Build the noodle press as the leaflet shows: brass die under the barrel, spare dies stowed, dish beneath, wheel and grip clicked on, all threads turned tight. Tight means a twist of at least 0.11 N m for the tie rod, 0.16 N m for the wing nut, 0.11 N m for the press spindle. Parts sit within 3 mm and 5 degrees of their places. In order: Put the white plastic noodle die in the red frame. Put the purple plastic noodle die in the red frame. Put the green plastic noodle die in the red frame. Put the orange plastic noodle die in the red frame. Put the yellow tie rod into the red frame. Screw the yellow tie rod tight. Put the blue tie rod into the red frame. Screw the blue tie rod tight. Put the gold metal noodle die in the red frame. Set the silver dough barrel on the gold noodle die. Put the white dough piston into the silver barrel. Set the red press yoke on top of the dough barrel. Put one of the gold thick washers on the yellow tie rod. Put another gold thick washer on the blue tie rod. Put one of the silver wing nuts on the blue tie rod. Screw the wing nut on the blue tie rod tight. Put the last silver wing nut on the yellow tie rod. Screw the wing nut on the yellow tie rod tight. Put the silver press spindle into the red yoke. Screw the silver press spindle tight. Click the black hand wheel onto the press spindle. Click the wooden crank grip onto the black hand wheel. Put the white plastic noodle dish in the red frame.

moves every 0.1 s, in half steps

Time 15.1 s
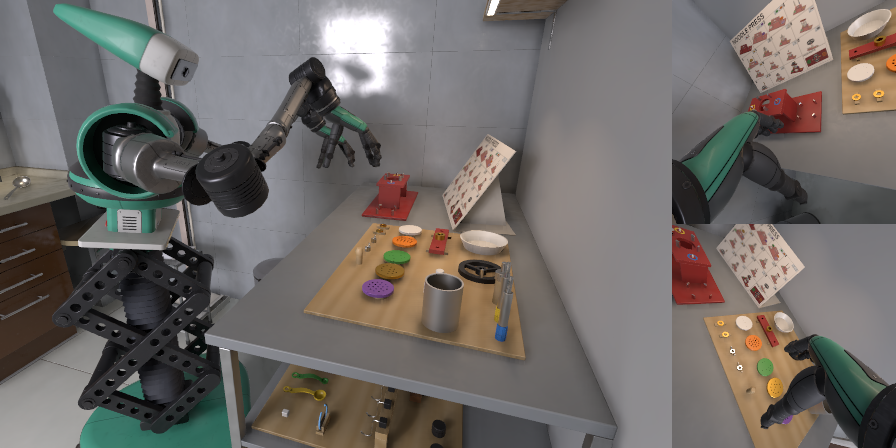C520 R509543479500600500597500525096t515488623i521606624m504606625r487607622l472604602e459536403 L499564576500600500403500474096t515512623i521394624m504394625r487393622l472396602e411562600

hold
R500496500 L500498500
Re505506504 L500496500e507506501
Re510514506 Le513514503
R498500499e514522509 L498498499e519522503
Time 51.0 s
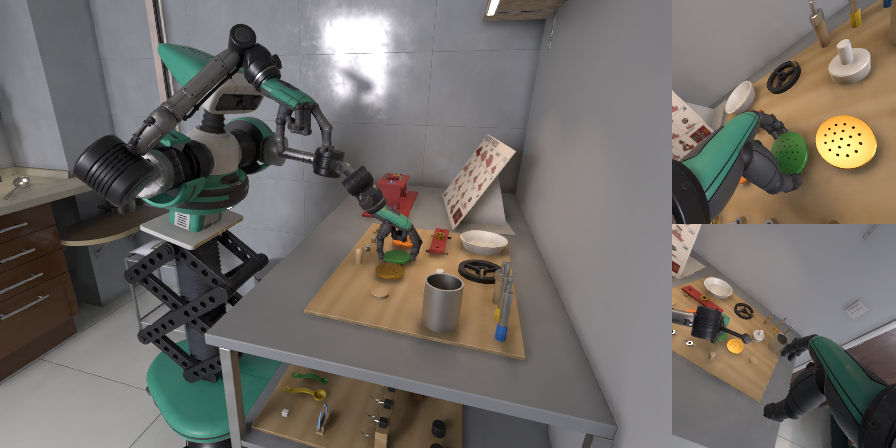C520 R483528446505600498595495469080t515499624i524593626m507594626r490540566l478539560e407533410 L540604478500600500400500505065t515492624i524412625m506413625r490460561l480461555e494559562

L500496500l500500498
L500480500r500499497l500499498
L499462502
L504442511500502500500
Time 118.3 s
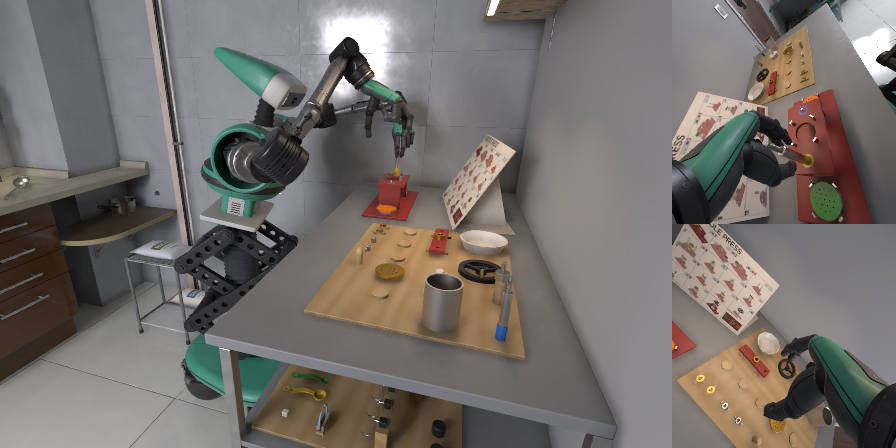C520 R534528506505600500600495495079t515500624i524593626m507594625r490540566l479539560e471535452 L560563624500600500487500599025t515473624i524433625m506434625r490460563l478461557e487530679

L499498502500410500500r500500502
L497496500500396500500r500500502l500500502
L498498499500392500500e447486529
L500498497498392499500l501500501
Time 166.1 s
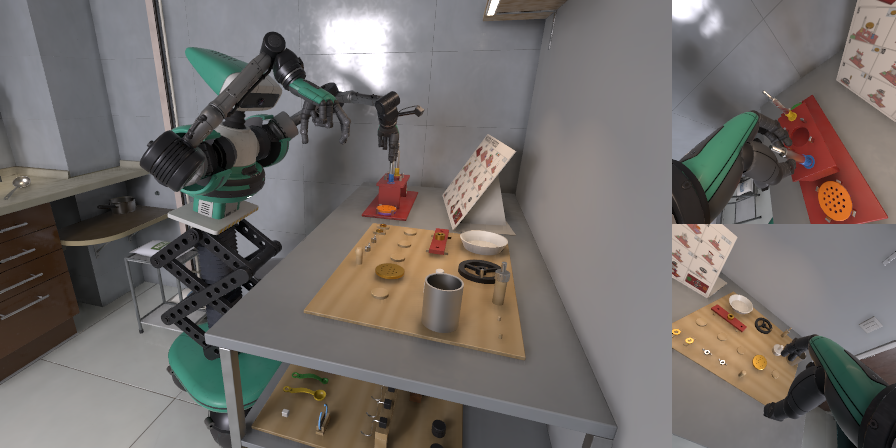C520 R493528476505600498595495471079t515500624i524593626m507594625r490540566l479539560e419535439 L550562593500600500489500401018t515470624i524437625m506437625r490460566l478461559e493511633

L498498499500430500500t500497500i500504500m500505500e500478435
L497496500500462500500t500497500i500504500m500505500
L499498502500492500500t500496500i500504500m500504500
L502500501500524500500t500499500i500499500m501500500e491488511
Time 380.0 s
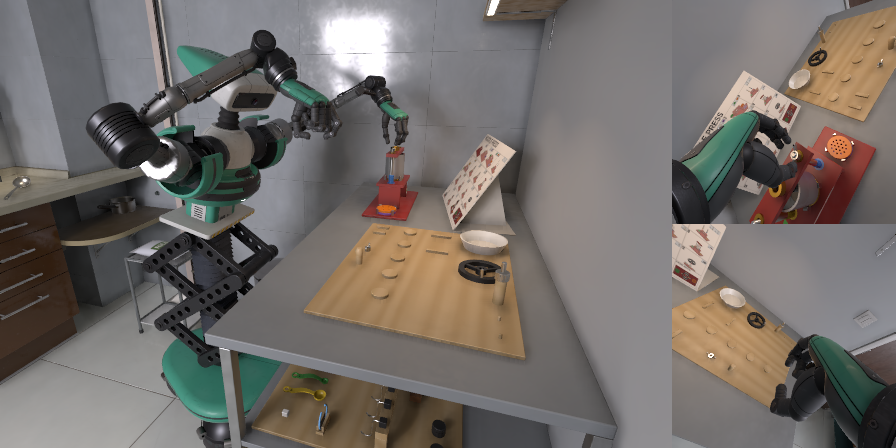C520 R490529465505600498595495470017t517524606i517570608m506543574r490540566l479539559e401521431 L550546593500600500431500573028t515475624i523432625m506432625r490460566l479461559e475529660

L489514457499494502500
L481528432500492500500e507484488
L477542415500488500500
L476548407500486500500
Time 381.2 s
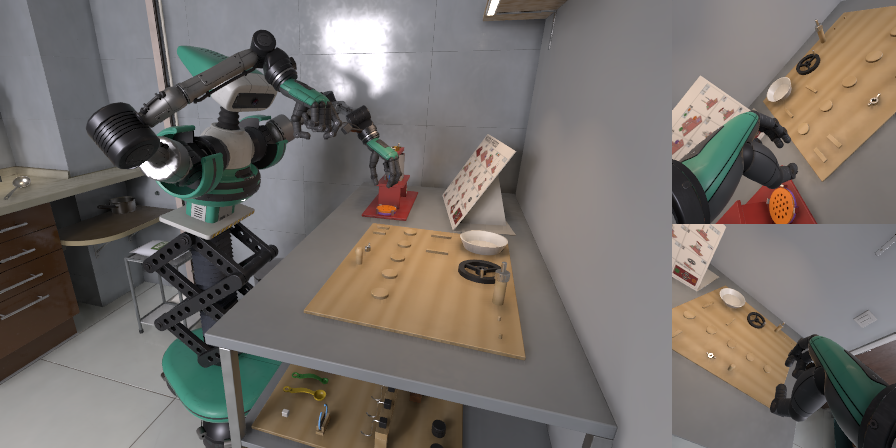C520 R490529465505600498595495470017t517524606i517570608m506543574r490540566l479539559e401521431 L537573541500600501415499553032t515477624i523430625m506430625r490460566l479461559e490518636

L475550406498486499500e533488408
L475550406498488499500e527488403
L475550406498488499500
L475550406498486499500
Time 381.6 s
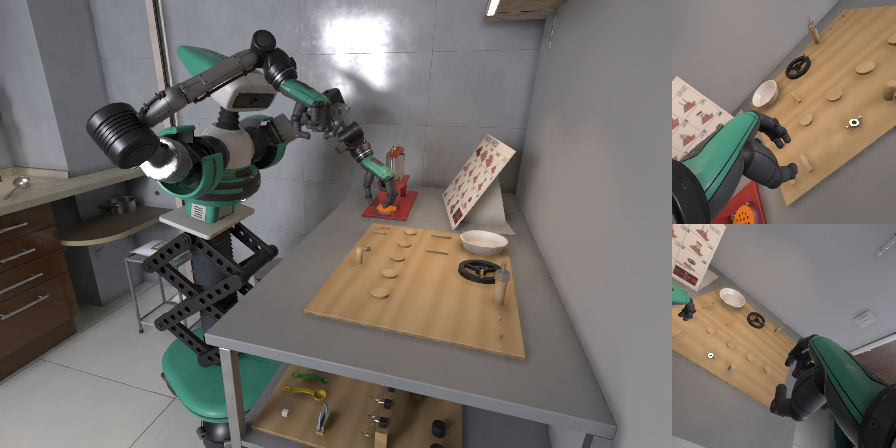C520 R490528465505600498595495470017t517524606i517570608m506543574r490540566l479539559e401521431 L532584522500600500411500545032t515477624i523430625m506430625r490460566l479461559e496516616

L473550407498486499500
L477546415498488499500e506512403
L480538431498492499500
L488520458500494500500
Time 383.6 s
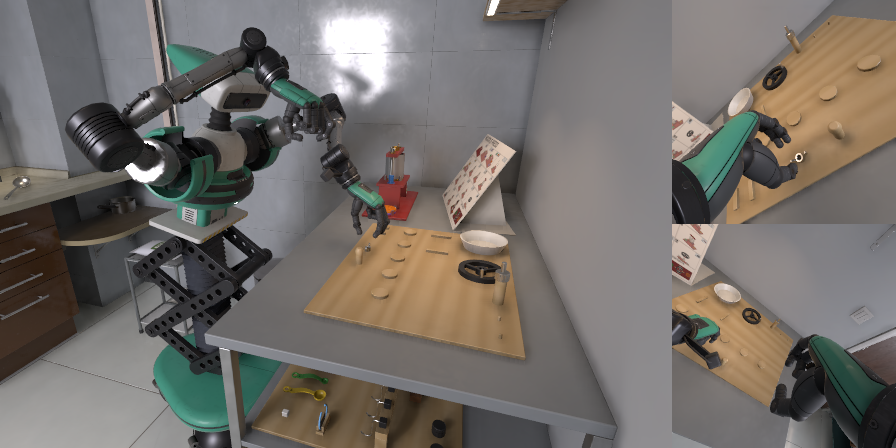C520 R486529456505600498595495470017t517524606i517570608m506543574r490540566l479539559e398521422 L522594494500600499407500536032t515477624i523430625m506430625r490460566l479461559e494520585

hold
hold
hold
hold
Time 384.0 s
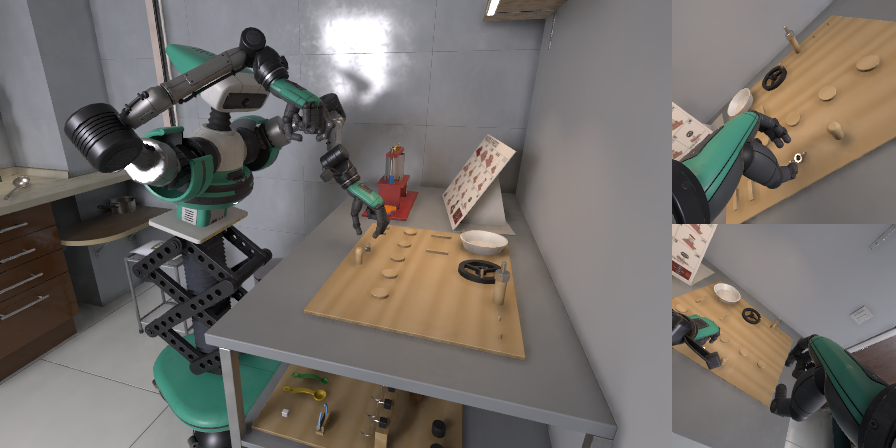C520 R486529456505600498595495470017t517524606i517570608m506543574r490540566l479539559e398521422 L522594494500600499407500536032t515477624i523430625m506430625r490460566l479461559e494520585

L500512500500498500500
L500526503501494498500
L500536503
L500536503500496500500
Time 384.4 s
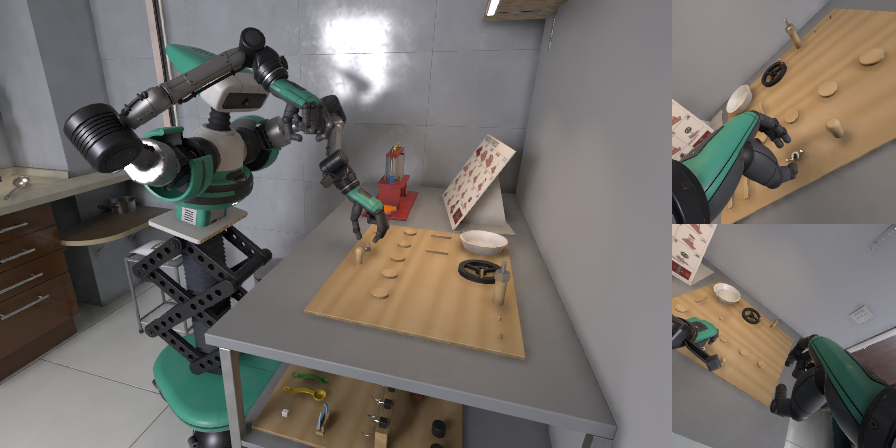C520 R486529456505600498595495470017t517524606i517570608m506543574r490540566l479539559e398521422 L522599494500600500406500534032t515477624i523430625m506430625r490460566l479461559e494522584

L500534500e508526496
L499532502e512534502
L500518500e509526502
hold
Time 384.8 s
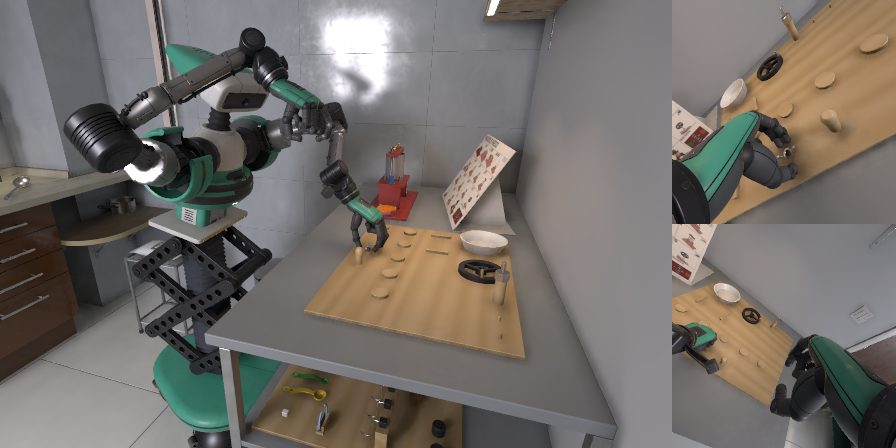C520 R486529456505600498595495470017t517524606i517570608m506543574r490540566l479539559e398521422 L522605494500600500406500533032t515477624i523430625m506430625r490460566l479461559e496527584

L500498500
L499500502t500497500i500502500m500503500
Lt500491500i500507500m500508500
Lt500488500i500511500m500512500
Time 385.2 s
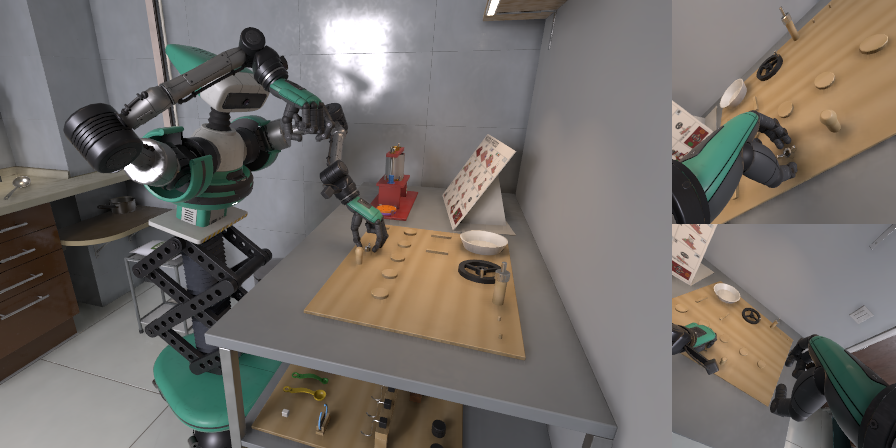C520 R486529456505600498595495470017t517524606i517570608m506543574r490540566l479539559e398521422 L522605494500600500406500533026t515473624i524433625m506433625r490460566l479461559e496528584

Lt500490500i500511500m500507500
Lt500496499i500501500m500502499
Lt501492497i499503499m500504498r500499498l500499498
Lt501487495i499505497m500507497r500500497l501500497
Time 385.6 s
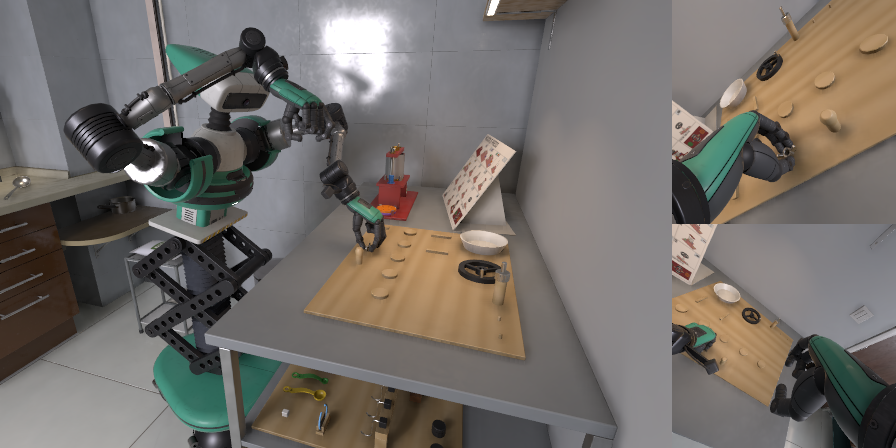C520 R486529456505600498595495470017t517524606i517570608m506543574r490540566l479539559e398521422 L522605494500600500406500533010t515465624i523439625m506440625r490460565l479461559e496528584

Li499507498r500500497l501499497
Lt500494499i499505499m500504499r500500497l501499498
Lm500503499r500500497l500500498
Lr500500497l500500498
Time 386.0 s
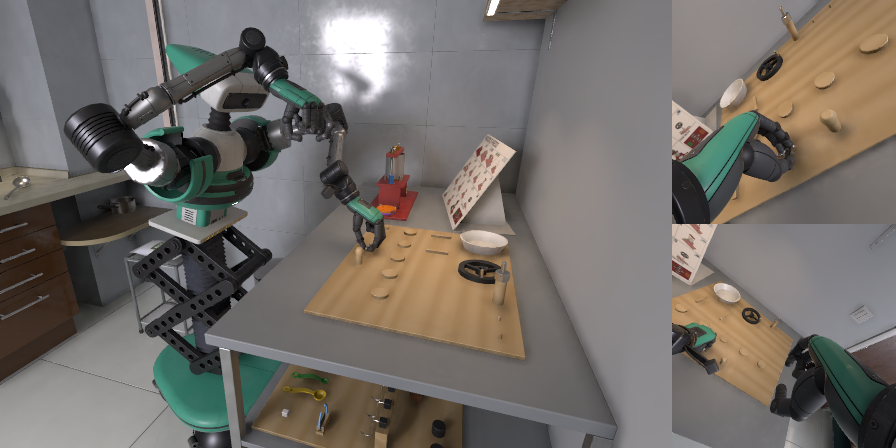C520 R486529456505600498595495470017t517524606i517570608m506543574r490540566l479539559e398521422 L522605494500600500406500533009t515464624i523440625m506442625r490460561l479460555e496528584

Lt501492498m500504499r500500497l500500498
hold
L500496500r500499498l500499498
L500480500
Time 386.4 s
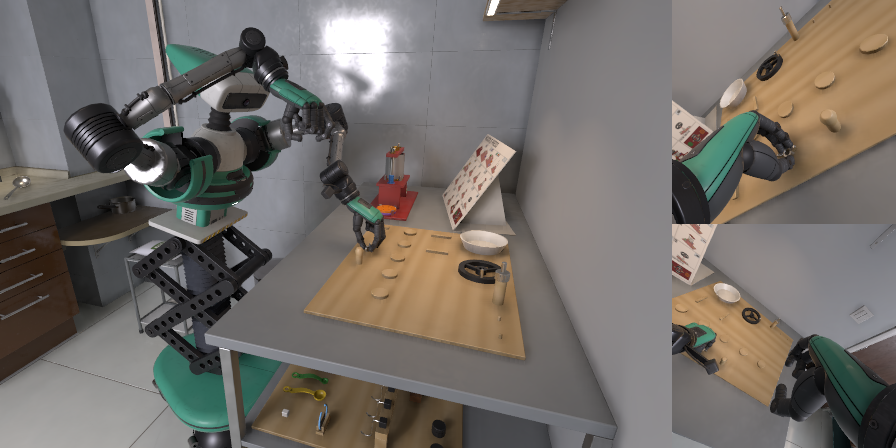C520 R486529456505600498595495470017t517524606i517570608m506543574r490540566l479539559e398521422 L522605494500600500406500533008t515464624i523440625m506442625r490460558l479460553e496528584

L499462502
L502440510i499505498r499499499l500499499
L505426522500496500500e491466529
L513426547500490500500e489458548
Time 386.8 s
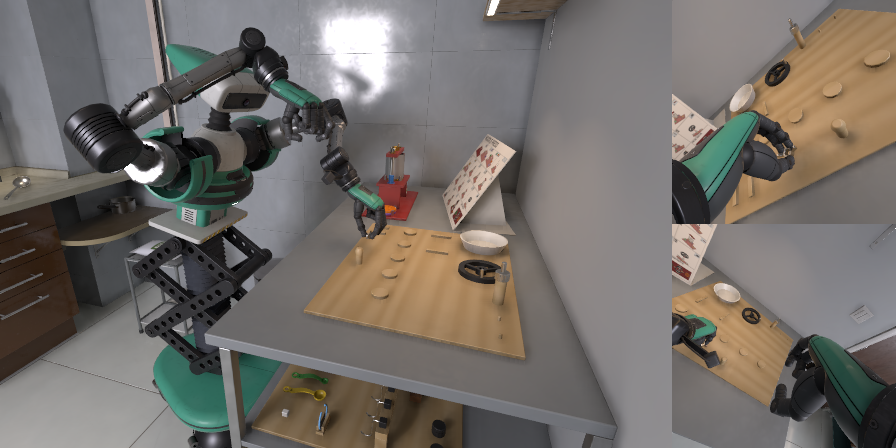C520 R486529456505600498595495470017t517524606i517570608m506543574r490540566l479539559e398521422 L523594496500600500405500532008t515464624i523441625m506442625r490458557l478458551e495523588

L519432571500486500500r500499499
L524436583502486501500t501490497m500504498
L523436585502486501500t501489496i499506498m500505497r500499499
L523436585502484501500t501487496i499507498e479474571
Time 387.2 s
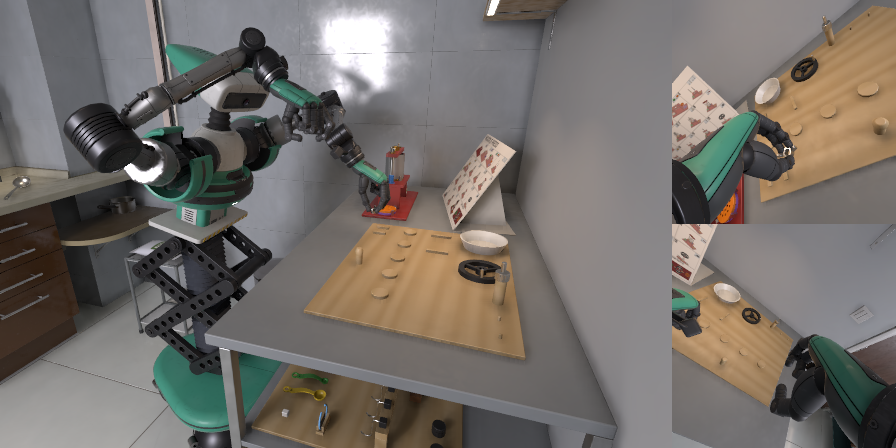C520 R486529456505600498595495470017t517524606i517570608m506543574r490540566l479539559e398521422 L527581512500600500403500523008t515464624i523440625m506442625r490458556l478458551e493517602

L523434585500484500500
L523434585501486498500t501488496m499506498
L523436585503486500500
L523436585502484501500
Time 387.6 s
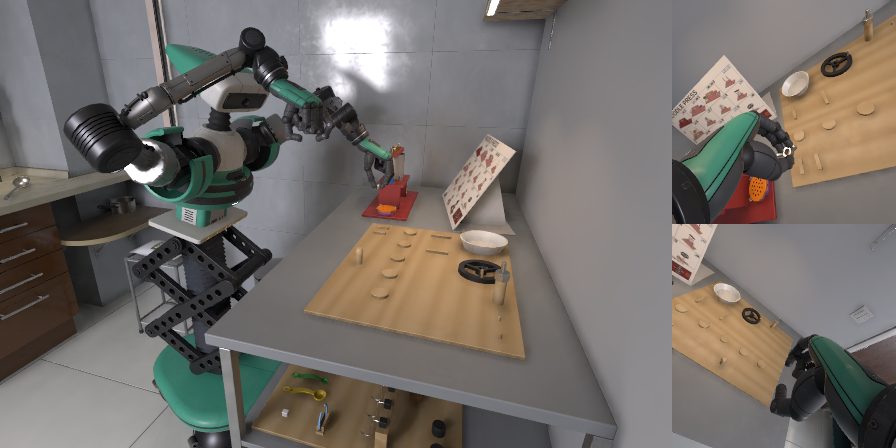C520 R486529456505600498595495470017t517524606i517570608m506543574r490540566l479539559e398521422 L532567529501600500401501512008t515464624i524440625m506442625r490457556l478458551e488514616

L523436585502484501500e472492555
L523436585500484500500e470492551
L523436582500484500500e471494547
L523436582502484501500t501490497i499506498m500504498e475498542
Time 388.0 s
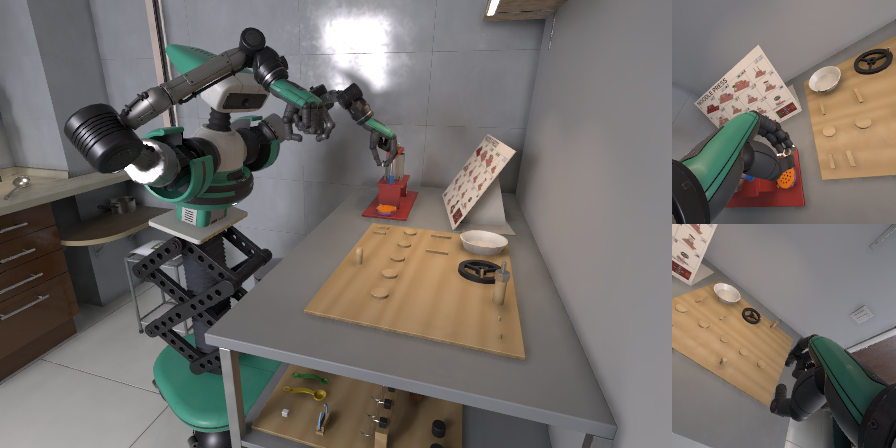C520 R486529456505600498595495470017t517524606i517570608m506543574r490540566l479539559e398521422 L537554546500600499400500501008t515464624i524440625m506442625r490457556l478458551e482513628

L523436582503486500500t501489496i499507497m500505497e476500538
L519444574503488500500t501490497i499506498m500504498e479500532
L515456560500490500500t501492497i499505498e484500523
L510472535500492500500t501490496i499506498
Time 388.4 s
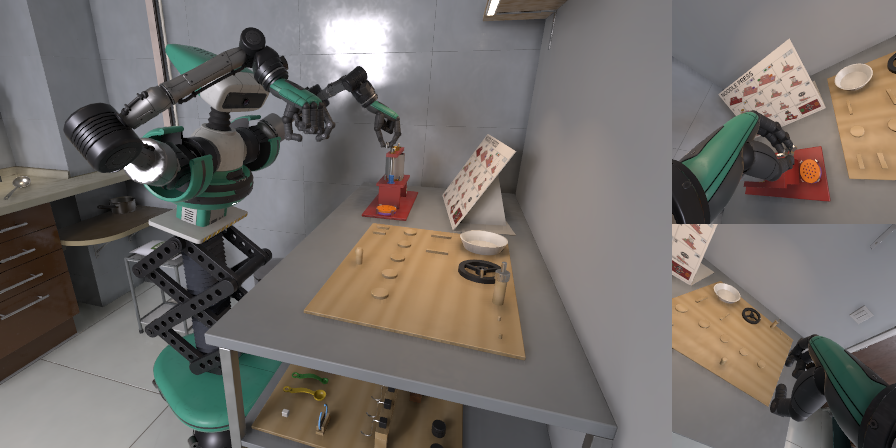C520 R486529456505600498595495470017t517524606i517570608m506543574r490540566l479539559e398521422 L541543562500600500400500492008t515464624i524441625m506442625r490457556l478458551e478513634

Lt501492498i499505499m500503499
Lt501492498
hold
B501501501
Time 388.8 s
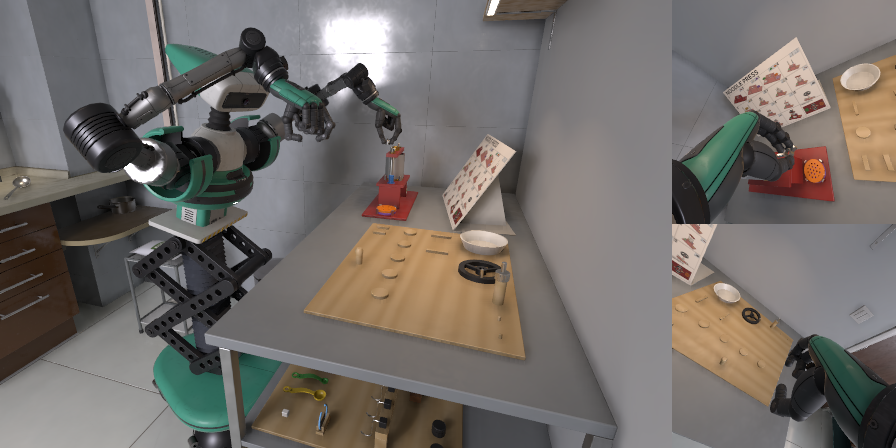C520 R486529456505600498595495470017t517524606i517570608m506543574r490540566l479539559e398521422 L542541563500600500401500490008t515464624i524441625m506442625r490457556l478458551e477513635

B505505508
B512514520
B521525533
B527534543
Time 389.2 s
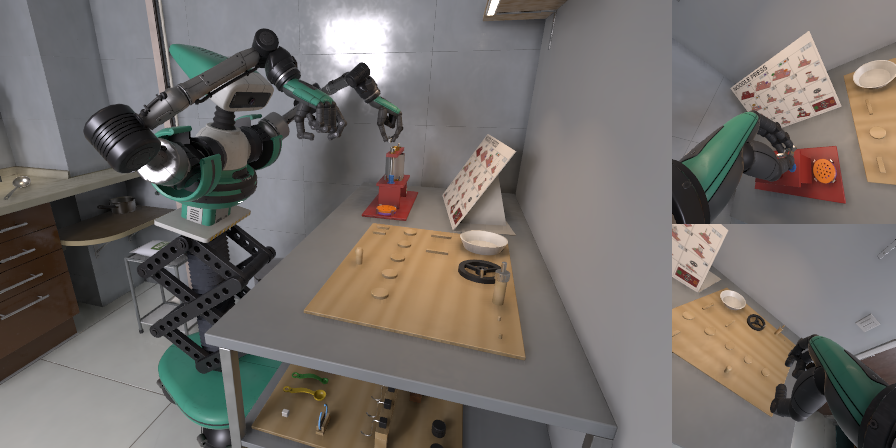C520 R495528464506600499597494475017t517524606i517570608m506543574r490540566l479539559e410521426 L545540573501600501401501485008t515464624i524441625m506442625r490457556l478458551e479512643

B531539551
B532540553
B531538550
B526532543
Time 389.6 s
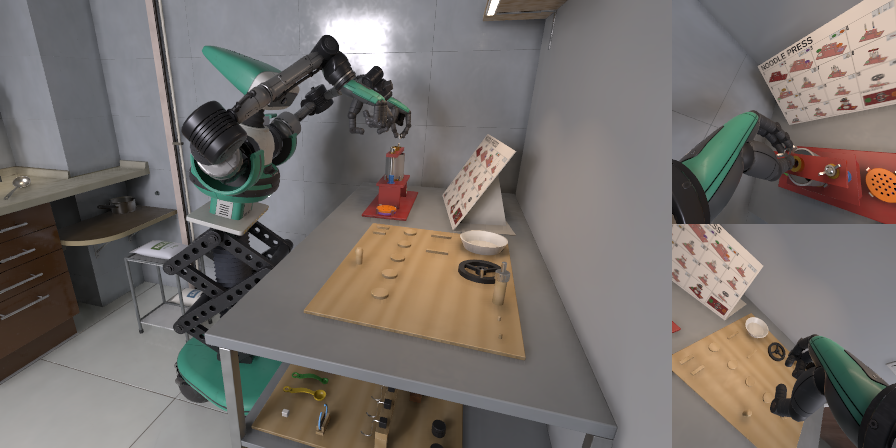C520 R525529493505600499599495490017t517524606i517570608m506543574r490540566l479539559e445521442 L559542609500600500404500471008t515464624i524441625m506442625r490457556l478458551e481513666

B520524532
B511513518
hold
hold
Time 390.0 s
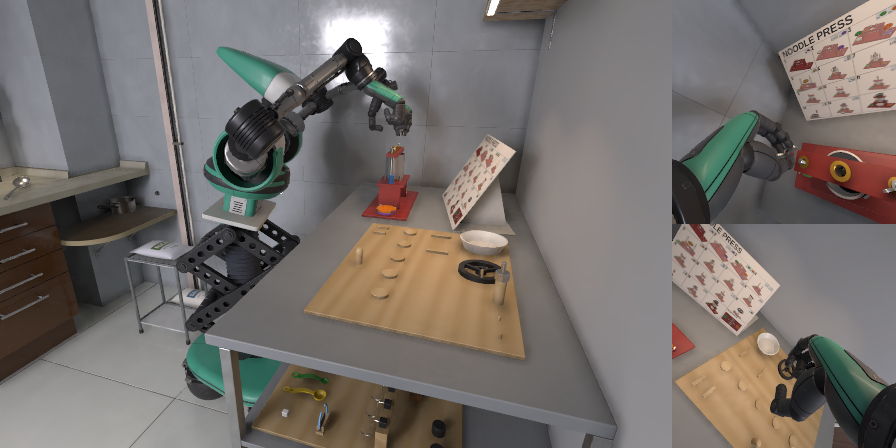C520 R535529507505600499600495496017t517524606i517570608m506543574r490540566l479539559e458521450 L562542624500600500406500465008t515464624i524441625m506442625r490457556l478458551e481513676

hold
hold
hold
hold
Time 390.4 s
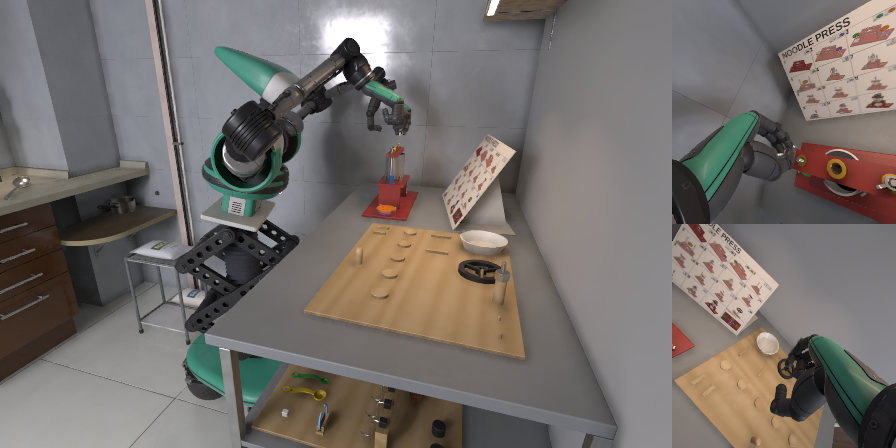C520 R535529506505600500600495496017t517524606i517570608m506543574r490540566l479539559e458521450 L561542623500600500406500465008t515464624i524441625m506442625r490457556l478458551e481513676

hold
hold
hold
hold
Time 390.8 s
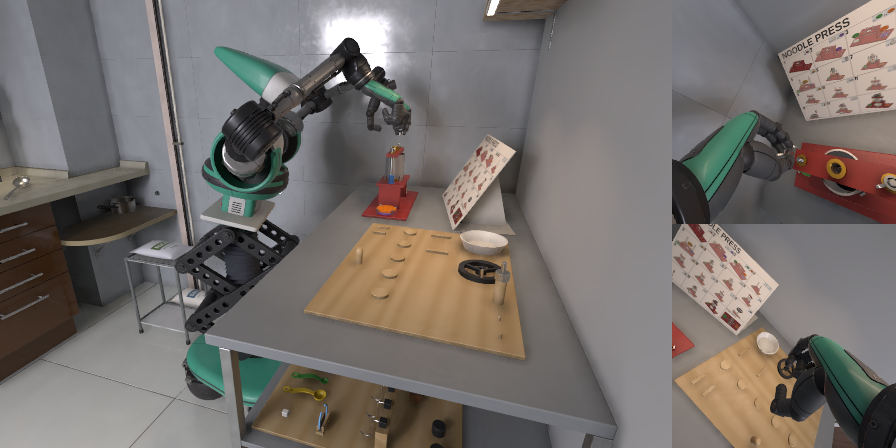C520 R534529505505600500600495496017t517524606i517570608m506543574r490540566l479539559e458521450 L561541623500600500406500465008t515464624i524441625m506442625r490457556l478458551e481513676

L499516504
L495528506
L496522505
hold
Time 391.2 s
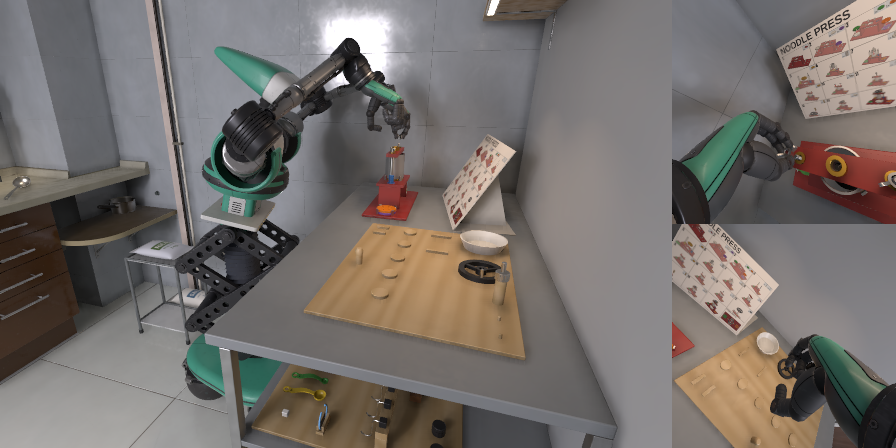C520 R534529506505600500600495496017t517524606i517570608m506543574r490540566l479539559e458521450 L561545624500600500406500465008t515464624i524441625m506442625r490457556l478458551e480514678

L500500500
hold
hold
L496506499501500498500
L495512496503500500500
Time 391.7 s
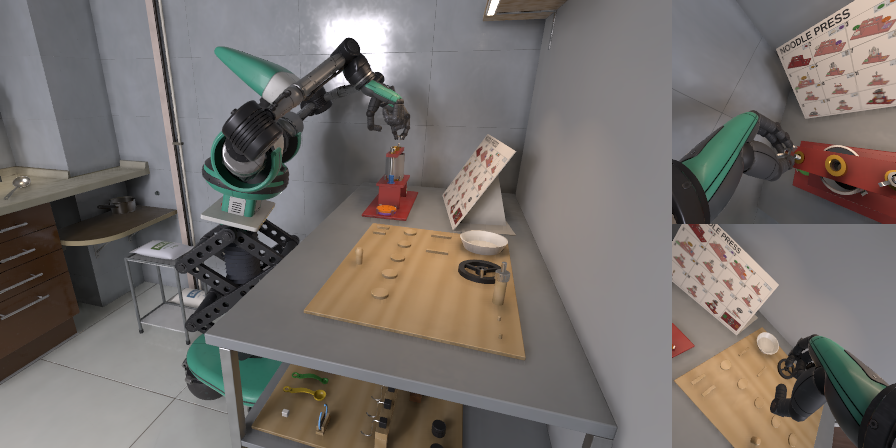C520 R534529506505600500600495496017t517524606i517570608m506543574r490540566l479539559e458521450 L560546624501600501406501465008t515464624i524441625m506442625r490457556l478458551e480515678

L495514496
L498512499
L500512500
L500514500
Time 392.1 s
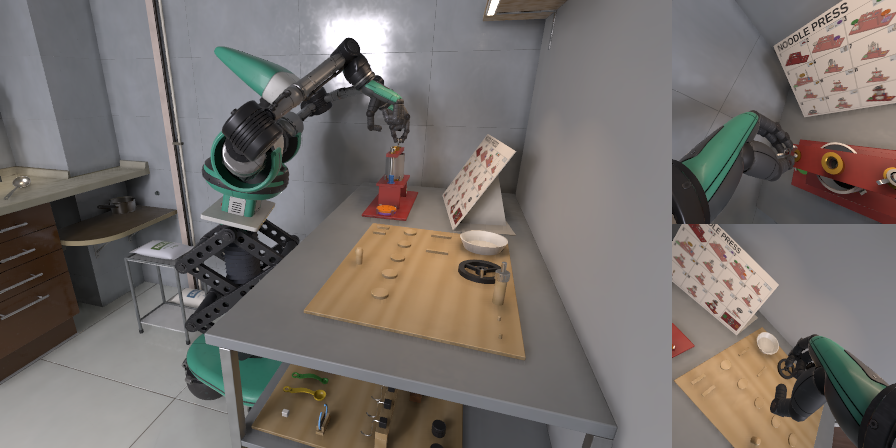C520 R534529506505600500600495496017t517524606i517570608m506543574r490540566l479539559e458521450 L560549623500600501406501465008t515464624i524441625m506442625r490457556l478458551e481515678

L499516502
L499516502
L500510500
Lt502491497i499506497
Lt502490496m500504498
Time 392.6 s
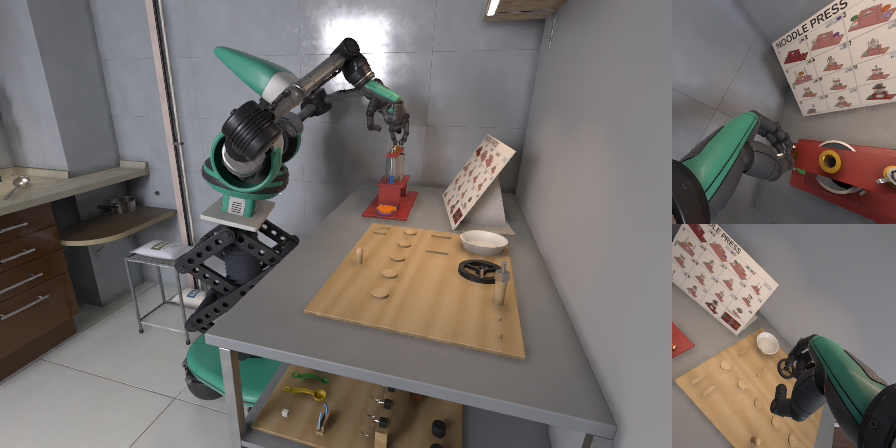C520 R534529506505600500600495496017t517524606i517570608m506543574r490540566l479539559e458521450 L560551624501600501406501465008t515465624i524441625m506443625r490457556l478458551e481516679

Lt502488496i499507497m500505498
L500504500500506500500
L500502500500526500500
L502502501500552500500e477522528
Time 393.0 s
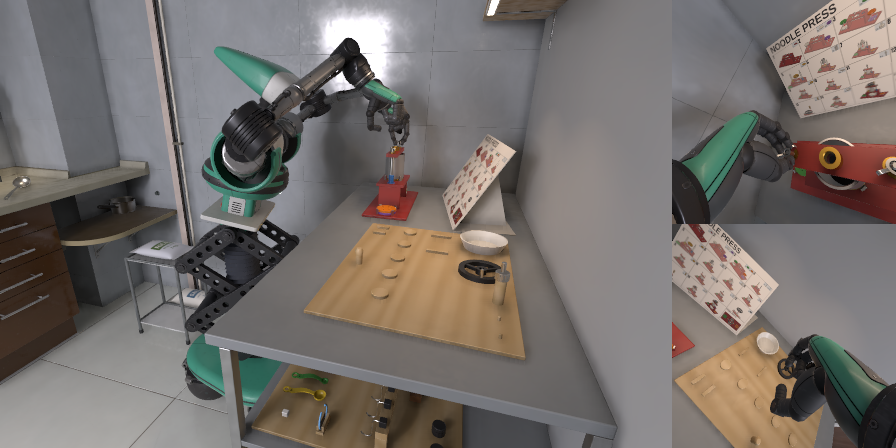C520 R534529505505600500600495496017t517524606i517570608m506543574r490540566l479539559e458521450 L560551624501600502403501476007t516465624i524441624m506444624r490457556l478458551e480518680

L502502501502578501500i498507498m500503499
L502502501502598501500
L502502501500608500500
L503502500498612499500t498488496e497530513
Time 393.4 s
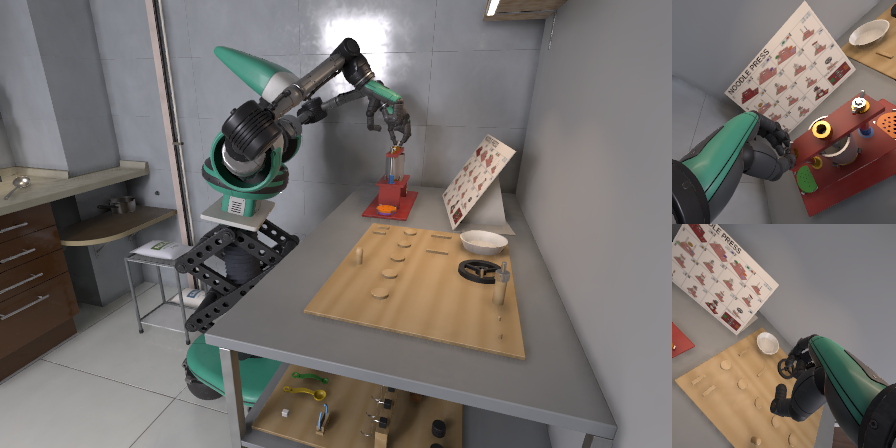C520 R534529506505600500600495496017t517524606i517570608m506543574r490540566l479539559e458521449 L560551624501600502410500543006t518464624i523440625m506445624r490457556l478458551e475525686

L503502500498612499500
L504502498500610500500
L504502498499610502500t497489496i499509497
L504502498499608502500e564502455
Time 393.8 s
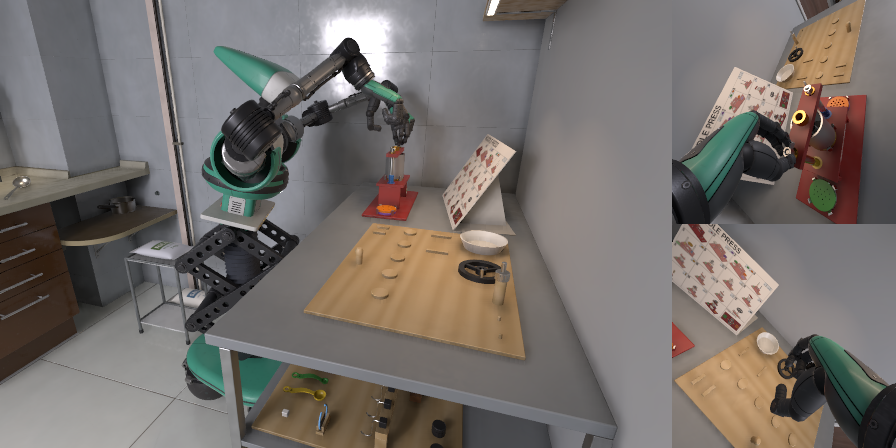C520 R534529506505600500600495496017t517524606i517570608m506543574r490540566l479539559e458521449 L561551624502600500466500594006t518464624i524441625m506445624r490457556l478458551e482528683

L504502498499594502500
L503500497500572500500t497491498i499506498m500501500
L503500497500542500500t499497499i499502499
Lt501500500i500499500m500499500
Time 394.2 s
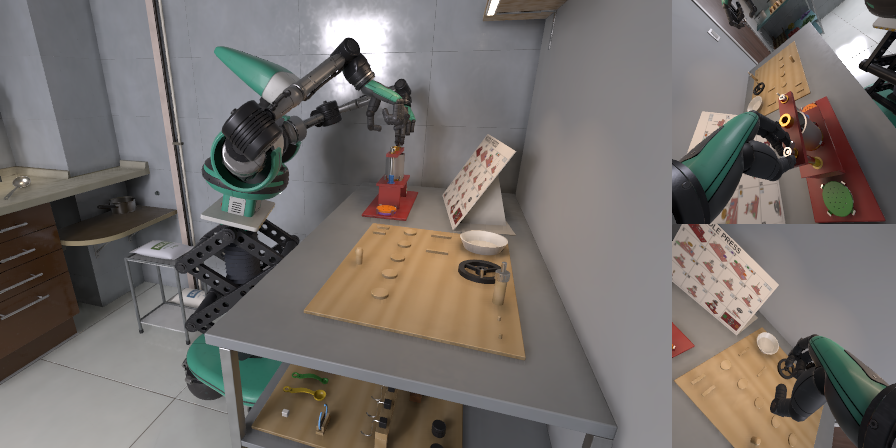C520 R534529506505600500600495496017t517524606i517570608m506543574r490540566l479539559e458521450 L561551624502600499508501600008t518465624i524440625m506445624r490457556l478458551e492528675

Lt500501500i500499500m500498500
Lt500501500i500498500m500497500
Lt500502500i500498500m500497500
Lt499506499i500494500m500492500r500501501l500501501
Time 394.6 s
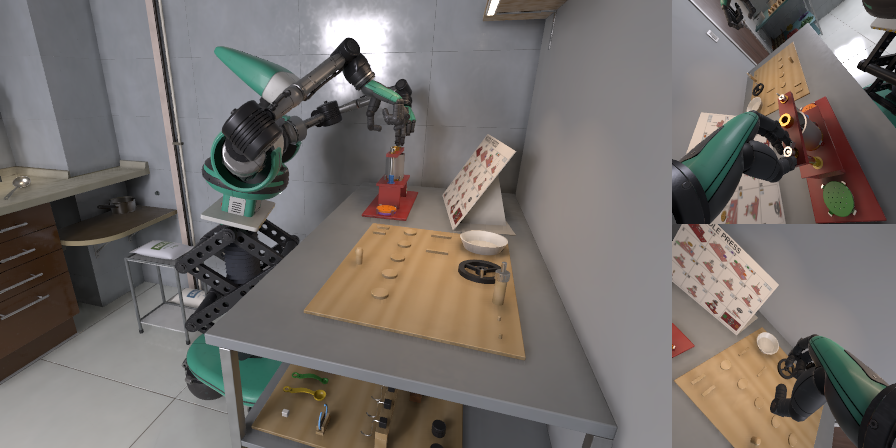C520 R534529506505600500600495496017t517524606i517570608m506543574r490540566l479539559e458521450 L561552624501600499508501600013t518467624i524437625m506441624r490457556l478458551e492528674

Lt498508500i500494500m500491501r500503503l500500503
Lt498506500m500492501r500502506l500501503
Lt498503500l501502506
Lm501498500r500500503
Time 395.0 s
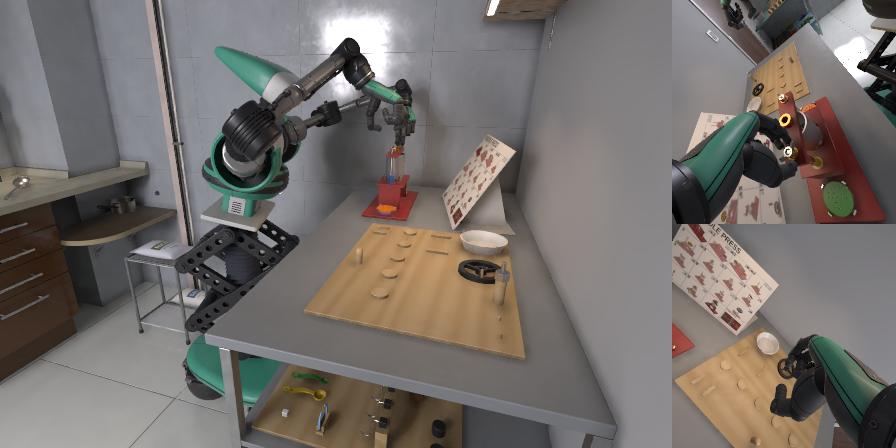C520 R534529506505600500600495496017t517524606i517570608m506543574r490540566l479539559e458521450 L561552623501600499508501600027t516474624i524432625m506432625r490460562l478460556e492528674

L497496500r500500502l500500503
L497492500r500500502l500500502
L500484500r500500502
L500476500500496500500r500500502e495484496
